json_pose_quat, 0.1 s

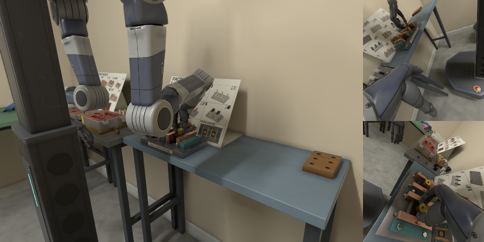R 352 -33 901, 0 0 -100, 11 99 0, 23, tips 15 27 125, 24 64 125, 7 65 126, -10 40 66, -21 39 60. L 53 322 837, 0 0 -100, -70 71 0, 96, tips 15 12 123, 21 -106 124, 4 -106 125, -13 -107 122, -28 -104 102. Base. Camera -251 -640 1203, 68 67 -30, 69 -72 -4
{"right": {"position": [0.352, -0.033, 0.901], "rotation": [0.002, 0.055, 0.999, 0.001], "gripper": 0.023, "thumb": [0.015, 0.027, 0.125], "index": [0.024, 0.064, 0.125], "middle": [0.007, 0.065, 0.126], "ring": [-0.010, 0.040, 0.066], "little": [-0.021, 0.039, 0.060]}, "left": {"position": [0.053, 0.322, 0.837], "rotation": [0.001, -0.378, 0.926, 0.000], "gripper": 0.096, "thumb": [0.015, 0.012, 0.123], "index": [0.021, -0.106, 0.124], "middle": [0.004, -0.106, 0.125], "ring": [-0.013, -0.107, 0.122], "little": [-0.028, -0.104, 0.102]}, "base": [0.000, 0.000, 0.000]}

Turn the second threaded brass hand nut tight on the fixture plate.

{"right": {"position": [0.352, -0.032, 0.901], "rotation": [0.001, 0.068, 0.998, 0.001], "gripper": 0.017, "thumb": [0.015, 0.032, 0.124], "index": [0.023, 0.063, 0.125], "middle": [0.006, 0.061, 0.125], "ring": [-0.010, 0.040, 0.065]}, "left": {"position": [0.053, 0.321, 0.837]}}
